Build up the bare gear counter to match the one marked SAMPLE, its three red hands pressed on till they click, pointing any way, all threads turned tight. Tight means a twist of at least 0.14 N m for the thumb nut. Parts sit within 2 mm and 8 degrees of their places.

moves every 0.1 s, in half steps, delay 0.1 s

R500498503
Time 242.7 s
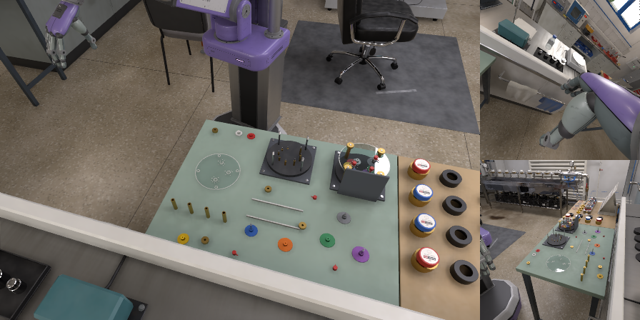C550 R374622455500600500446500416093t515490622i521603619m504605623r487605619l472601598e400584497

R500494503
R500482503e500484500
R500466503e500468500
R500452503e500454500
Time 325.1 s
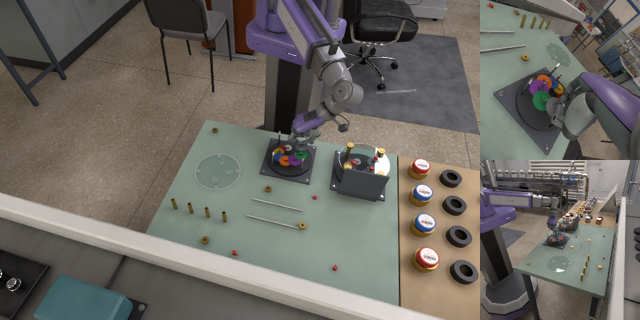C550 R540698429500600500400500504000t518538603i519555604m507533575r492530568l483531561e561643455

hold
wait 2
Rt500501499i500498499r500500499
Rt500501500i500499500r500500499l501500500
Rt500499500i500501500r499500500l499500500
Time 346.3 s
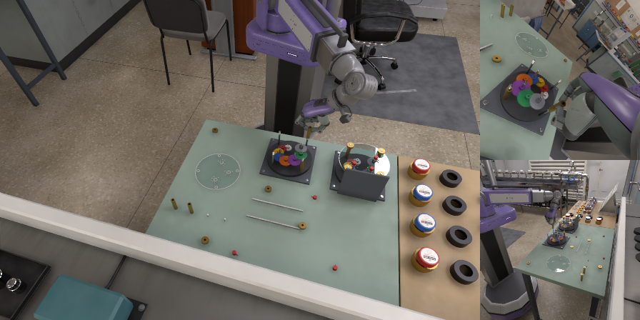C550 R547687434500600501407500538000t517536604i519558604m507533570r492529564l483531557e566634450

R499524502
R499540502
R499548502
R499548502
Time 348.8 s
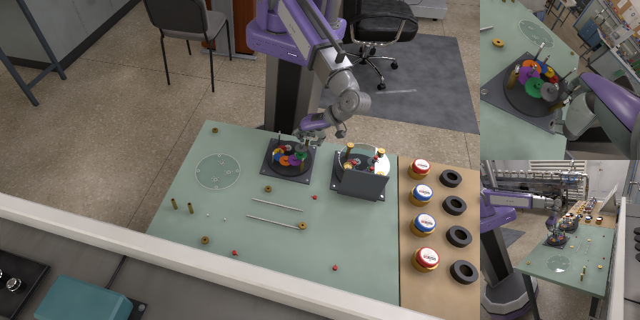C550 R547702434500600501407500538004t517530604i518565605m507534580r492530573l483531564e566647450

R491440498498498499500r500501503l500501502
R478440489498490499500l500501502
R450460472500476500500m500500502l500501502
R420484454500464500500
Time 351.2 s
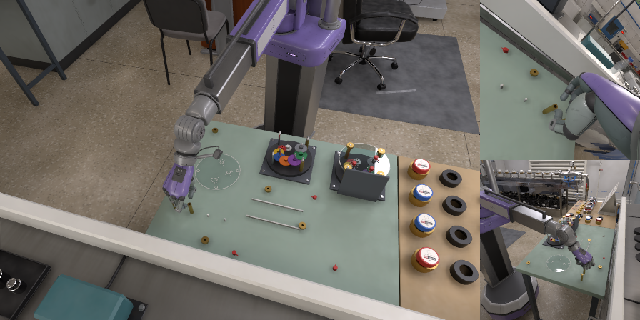C550 R449701376500600501462501407005t517530604i518565605m506536586r492531578l482532570e467646426

hold
hold
hold
R503496503
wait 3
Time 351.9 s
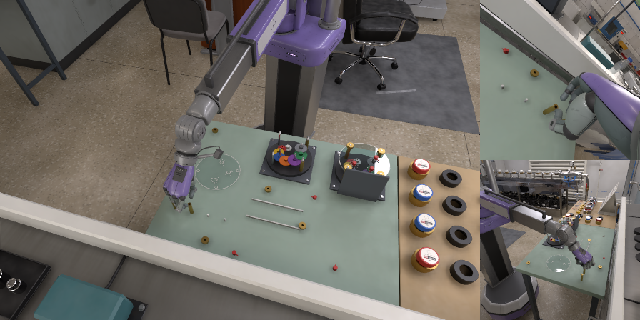C550 R450700376500600500462500408005t517530604i518565605m506536586r492531578l482532570e468646426

R499506502
R499514502
R499520502
R500522503
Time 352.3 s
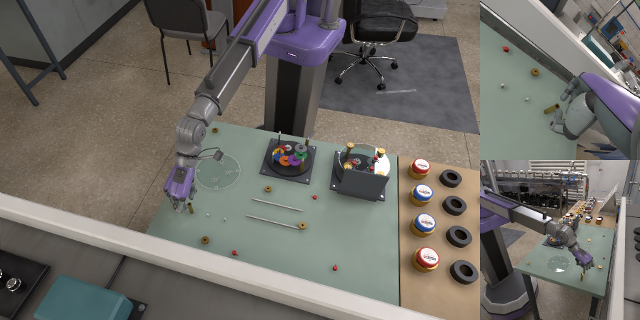C550 R450702376500600500462500408005t517530604i518565605m506536586r492531578l482532570e467648426

R500522503
R500518503
hold
hold
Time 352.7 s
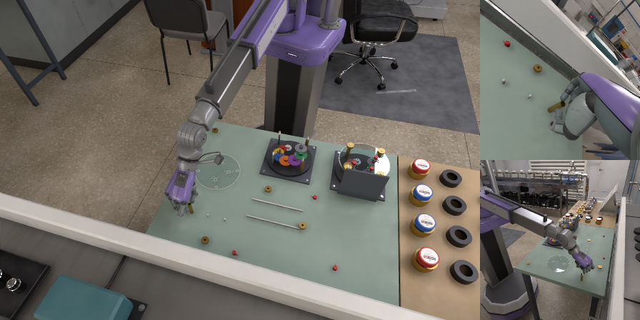C550 R450707376500600500462500408005t517530604i518565605m506536586r492531578l482532570e467651426

hold
Rt500502500i500498500
Rt500505500i501495499
hold
Ri501495499
Rt500502500i500495499
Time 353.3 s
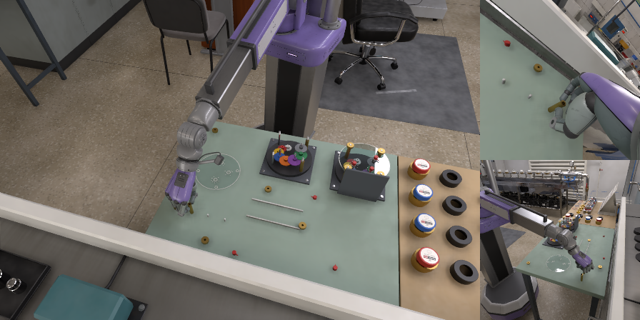C550 R450707376500600500462500408000t517534604i519561604m506536586r492531578l482532570e467652426

Ri500498500
Rt500499498i500499499r500500499
Rt501502497i501497498m500499496r500499496l501499497
Rm500498496
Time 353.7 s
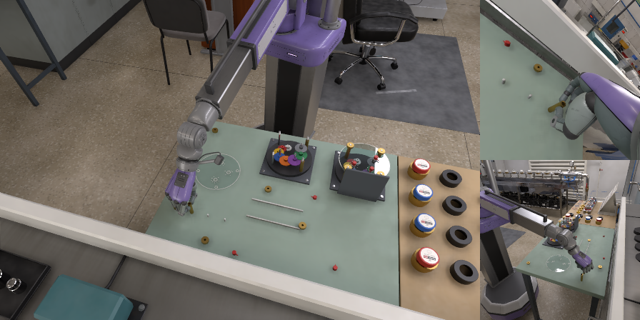C550 R450707376500600500462500408000t517535604i519559604m506536586r492531578l482532570e467652426

Rt501505499i501495498m500498496r500499496l502499496
R500496503t500504499m500498496r500499496l502499496
R500492503m500498496r500499496
R500488503t500505498i501495498m501499496r500499496l501499496
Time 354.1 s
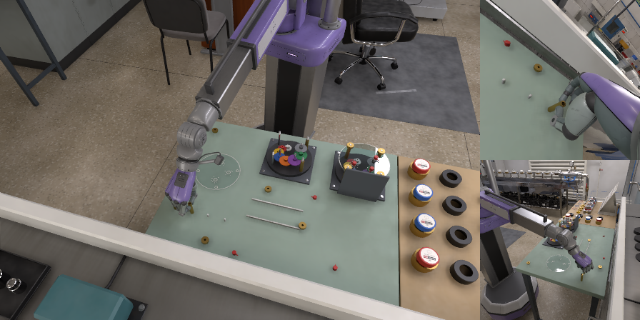C550 R450707376500600500462500408000t518536604i519558604m506534582r492530574l483531566e467652426

R499476502i501495497m501499496r500499496l501499496
R500460503m500499496r500499496
R509430508500496500500m500499496r500499496l500500497
R524406518500490500500m500499496r500499496
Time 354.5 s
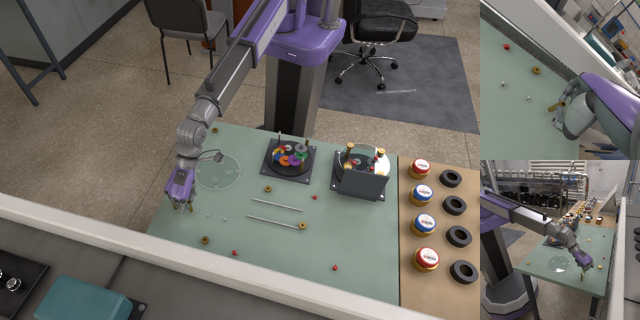C550 R450703376500600500462500408000t517536604i520558604m507532577r492529570l484530561e467648426

R555394538500476500500
R584402555500464500500m500500497r500500496l500501499
R609432569500454500500
R620464576500450497500
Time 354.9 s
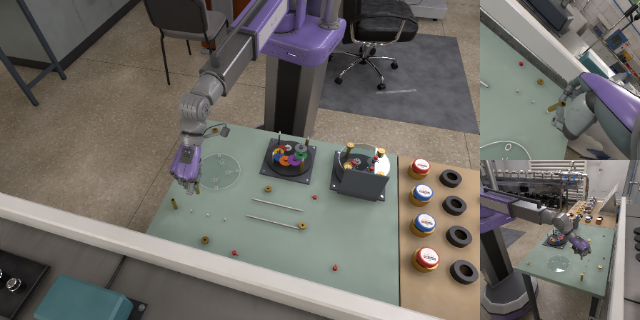C550 R459684382499600500476500403000t517536604i520558604m507532573r492528567l483530558e473632433

R623488578500448497500m500501498r500501497l501500499
R624496580501448498500
R623500578501448498500
R621500577501448498500
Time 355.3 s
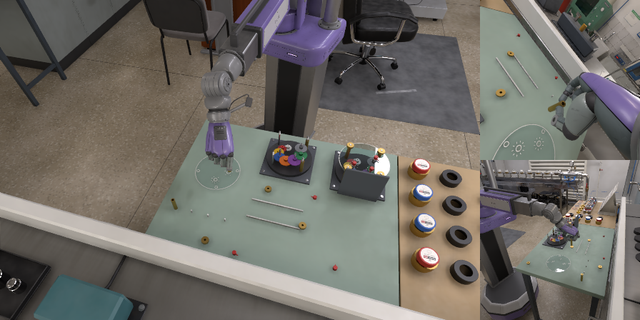C550 R483679397499600500510500400000t517536604i520558604m507532570r492529564l483531556e487628448

R620500576503448497500
R614500573503450497500
R590502558501460496500
R561508540500474497500
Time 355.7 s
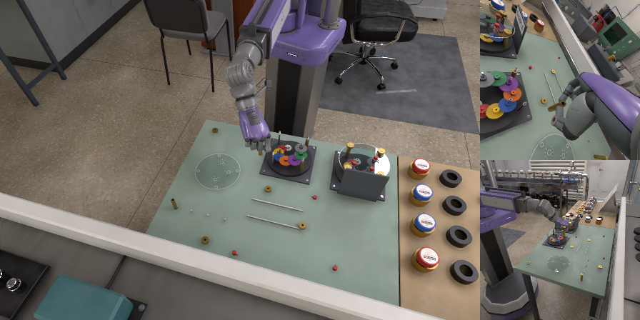C550 R507679412499600500543500410000t517536604i520558604m507533570r493529564l483531556e500628460

R531516522501486498500
R512522511501494498500
R500516503
hold
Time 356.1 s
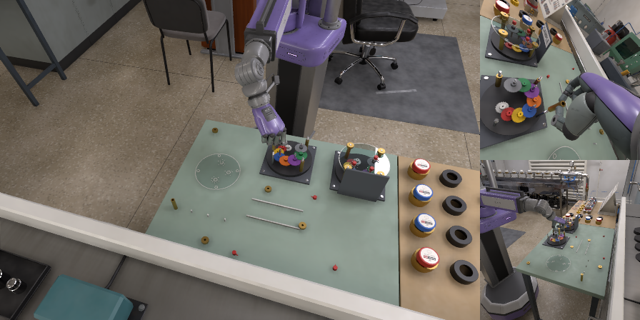C550 R516682417499600500554500416000t517536604i520558604m507533570r493529564l483531556e504630463

hold
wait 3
R497500503
hold
hold
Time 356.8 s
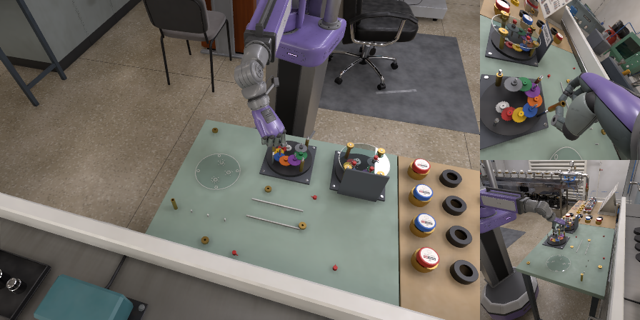C550 R515683417500600500554500416000t517536604i520558604m507533570r493529564l483531556e504631463

R499498502
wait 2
R499498502
R497500500
R497504500
R499508502t502504498
R499510502
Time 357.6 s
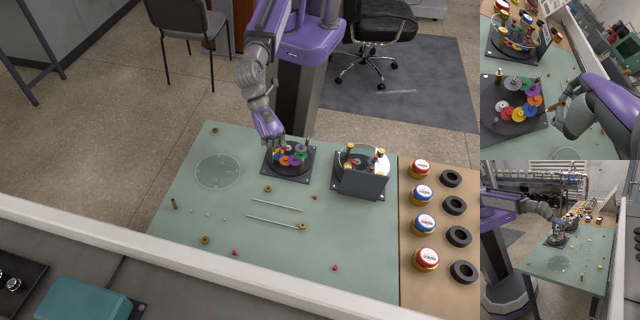C550 R515684417500600500554500416000t517536604i520558604m507533570r493529564l483531556e504632463

R499510502
R499508502
hold
hold
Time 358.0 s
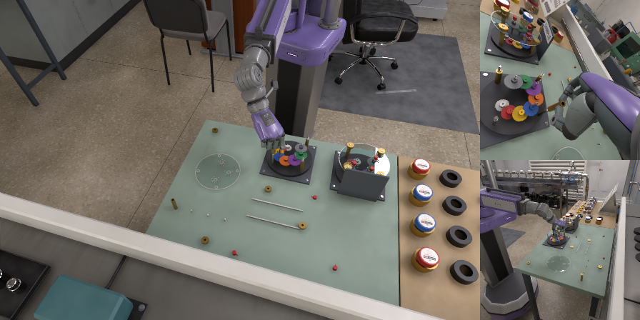C550 R515686417500600500554500416000t518536604i520558604m507533570r493529564l483531556e504634462

hold
R500512503
R499528502
R499542502
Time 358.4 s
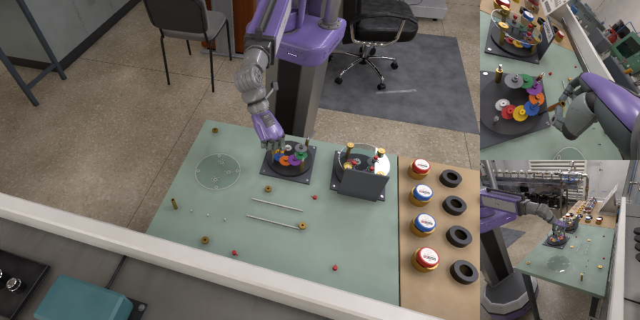C550 R515688417500600500554500416000t518536604i520558604m507533570r493529564l483531556e504634462

R497548503
R499548504
R499542502
R499530502
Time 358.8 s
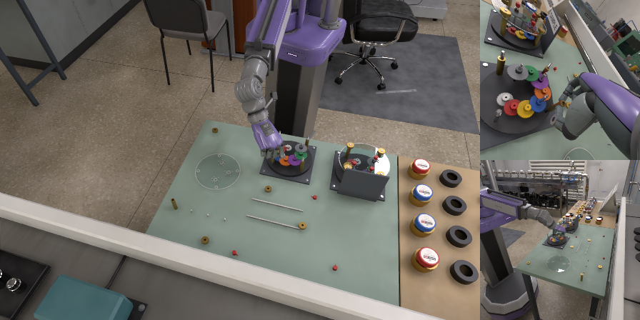C550 R515698417500600500554500416000t518536604i520558604m507533570r493529564l483531556e504642462

R499518502
R497508503
hold
R499500502
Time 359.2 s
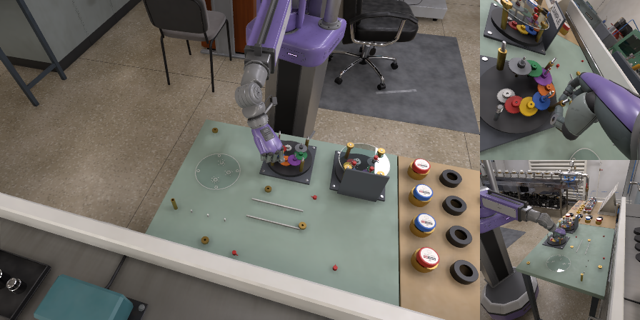C550 R515702417500600500554500416000t518537604i520558604m507533570r493529564l483531556e504646462

hold
hold
hold
Rt500502499i500497499r500500499
Rt500500499i500499500r500500501
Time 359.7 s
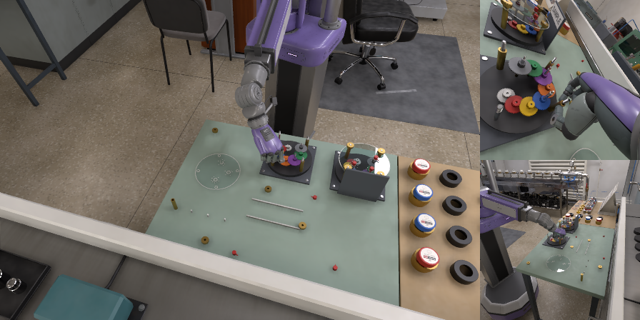C550 R515702417500600500554500416000t518537604i520558604m507533570r493529564l483531556e504646462

Rt500499500i500501500r499500500
Rt500499500r500500499
Rt500499500i500501500r500500499
Rt500498500i500501500
Rt500494500i500505500m500500501r500500501l500500501
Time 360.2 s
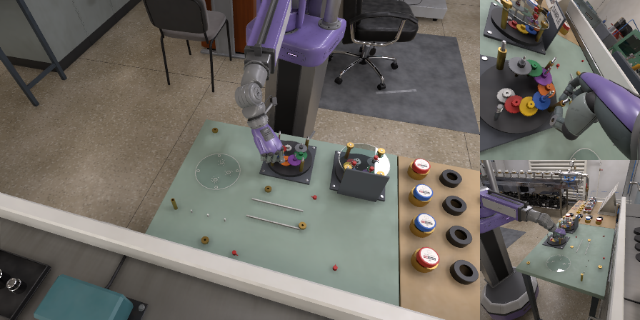C550 R515702417500600500554500416000t518535604i519560604m507533570r493529564l484530556e504646462

Rt500494501i499506501m500501508r499501505l499500505
Rt499497500i499504501m500502509r499501506l500499507
Ri499501500m500502509l499501509
R497490503m499503508r500500506l500501505
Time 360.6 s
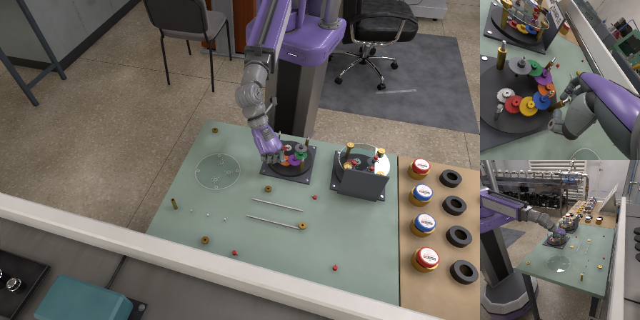C550 R515702417500600500554500416005t518529605i518565605m507534577r492529570l483530561e504646462

R497476503m499502507r500500505l500501504
R489470498500504500500t500501500r500500504
R472476489500510500500r499502504l500502505
R442486475500522500500m500500502
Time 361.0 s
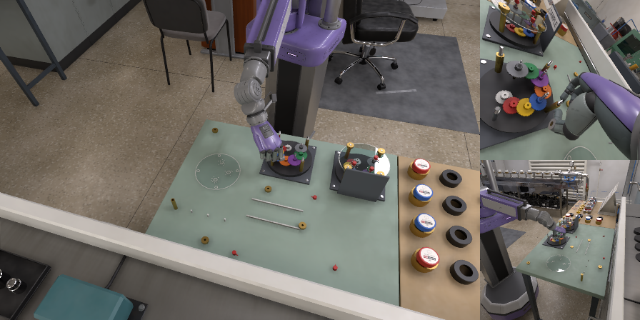C550 R514698416500600500553500415005t518530604i518565605m506536585r492530576l482531566e503643462

R408494459500536500500l500501502
R382498450500544500500l500500502
R372498443500548500500
R367498442499550502500
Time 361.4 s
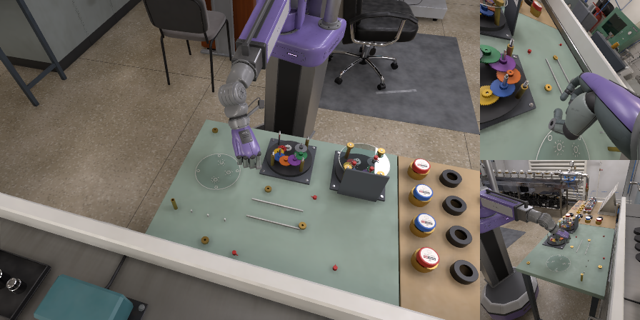C550 R495697408501600501531500405005t518531604i518565605m506536586r491532578l482532570e494642457

R367498442499552502500
R367498442499552502500
R369498441499550502500
R366498441499550504500
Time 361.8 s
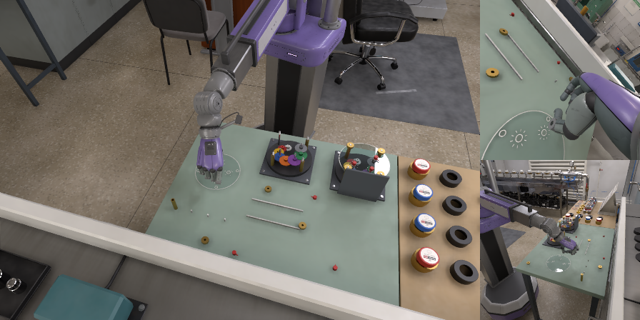C550 R469697396501600501496501400005t518531604i518565605m506536586r491532579l482532570e479643447

R366498441499552504500
R377500446499548502500
R396502454499540502500
R426508469499528502500
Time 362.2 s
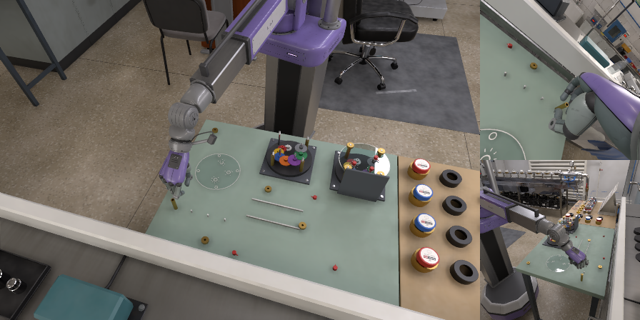C550 R444697384501600500464501407005t518531604i518565605m506536586r491532579l482532570e464643435

R459518483499516504500
R484520494500508503500
R497512500
hold
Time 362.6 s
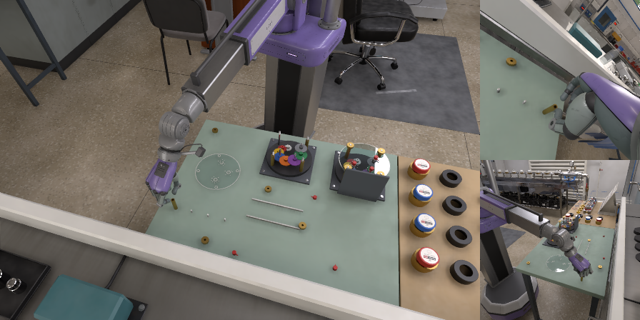C550 R436700380501600501454501411005t518531604i518565605m506536586r491532579l482532570e458646429

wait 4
R500496503
hold
hold
hold
R502504501
R502512501
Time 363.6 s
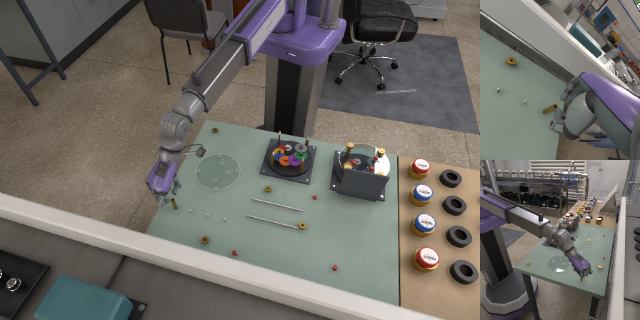C550 R436700381500600500454500411005t518531604i518565605m506536586r491532579l482532570e458646429

R500520503
R500524503
R500522503
R500518503
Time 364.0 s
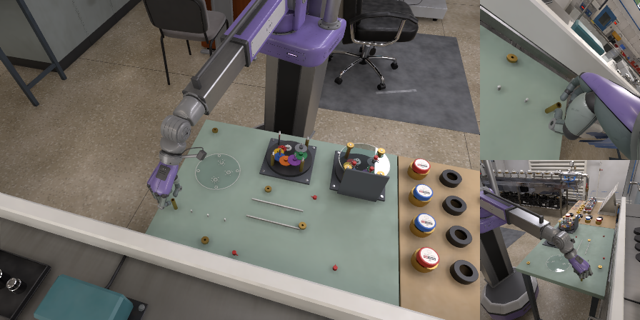C550 R436704381500600501454501411005t518531604i518565605m506536586r491532579l482532570e458650429

R499508502
hold
hold
hold
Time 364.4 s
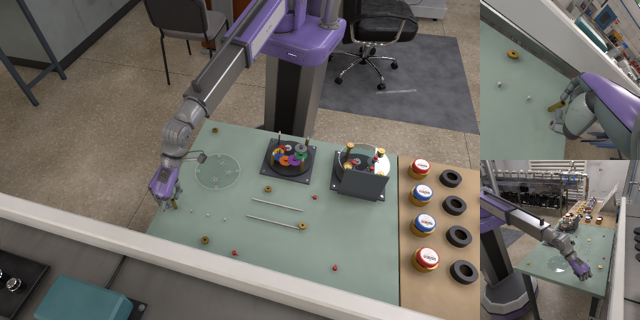C550 R436707380500600500454500411005t518531604i518565605m506536586r491532579l482532570e458652428

Rt500503500i500497500
Rt500505500i500495500
hold
Ri501495499
Ri501495499
Rt500497499i500499499
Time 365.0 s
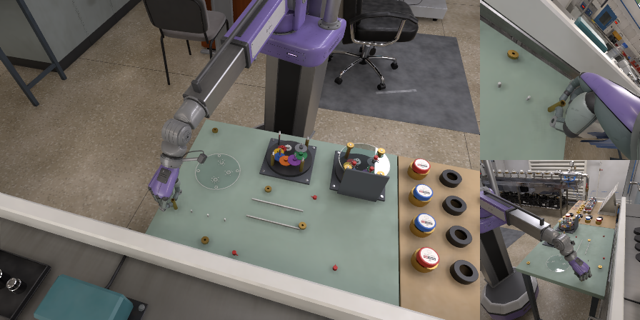C550 R436707380500600500454500411000t518535604i518560605m506536586r491532579l482532570e458652428

Rt500500498i500498498m500500499r500499498l500500499
Rt501503497i501497497m500498496r500499496l501499496
Rt500505498i501495497l502499496
R500496503m500498496r500499496l502500496
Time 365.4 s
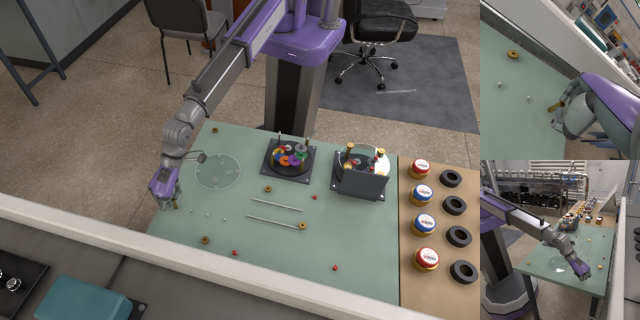C550 R436707380500600500454500411000t518535603i519558603m506535585r491531577l482532569e458652428

R500494503t500503499i501495498m500498496r500499496l502500496
R500490503m500498496r500499496l501499496
R500482503m500499496r500499496l501499496
R500470503t500503498m501499496r500499496l500499496
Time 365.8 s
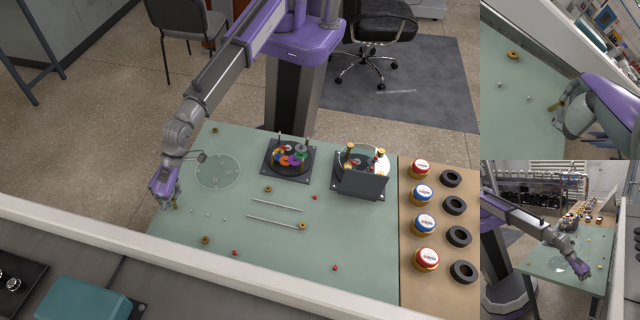C550 R436706380500600501454501411000t518536604i519558603m506533580r491530573l484531563e458651428

R506446505499502502500m501499496r500499496
R514416512500506500500m500499496r500499496l500500498
R539398529500518500500m500499496r500499496l500501498
R568396549500534500500
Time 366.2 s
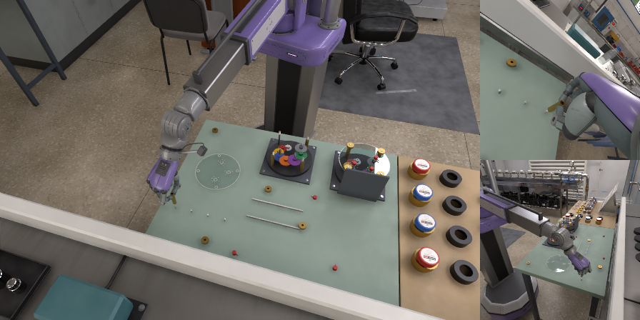C550 R437696381500600500452500412000t518537604i520558604m507532575r491529569l484530559e460643429

R595418568500546500500m500500497r500500496
R611450579500554500500
R616478583500556500500
R620494584501558498500m500501498r500500497
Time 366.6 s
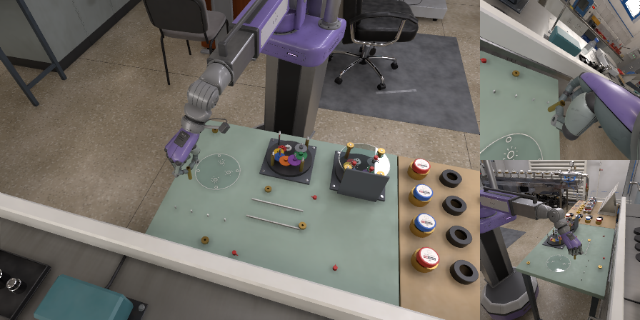C550 R454680393500600500430500429000t518537604i520558604m507531572r492528566l483531557e481629439

R619498583501558498500
R619500586503560500500
R619500586503560500500
R620500584503558500500
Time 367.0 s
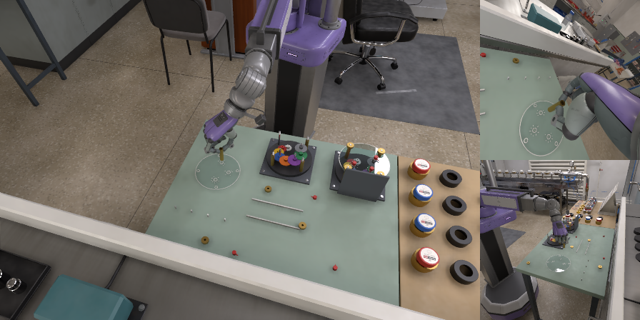C550 R478679409500600499408500462000t518537604i520558604m507532570r492528565l483531557e507628449

R619500583501558498500
R619500586503558497500
R616500583503558497500
R614500582504558498500
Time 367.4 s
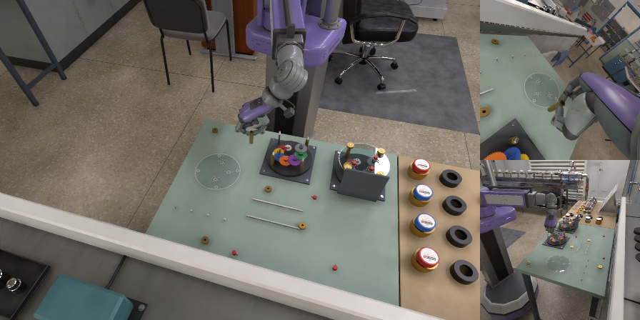C550 R501679426499600498400499501000t518537604i520558604m507532570r492528565l483531556e530628455

R598502570504550498500
R573506553504536498500
R543512533503522497500
R521522516
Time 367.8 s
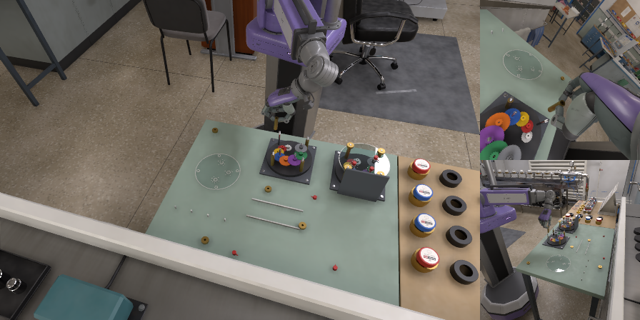C550 R521679440499600499406499534000t518537604i520558604m507532570r492528565l483531556e545629459

R505522504
hold
hold
hold
